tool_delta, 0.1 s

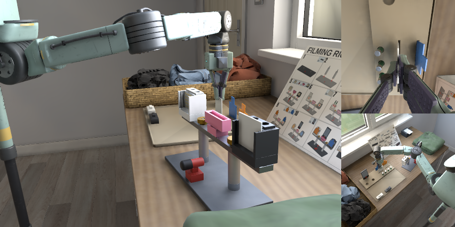R 154 269 1081, 0 100 0, 99 0 16, 2. Base. Camera 376, -1 29 96, 100 5 0

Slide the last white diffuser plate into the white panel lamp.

R475483459500498497498 B500500500
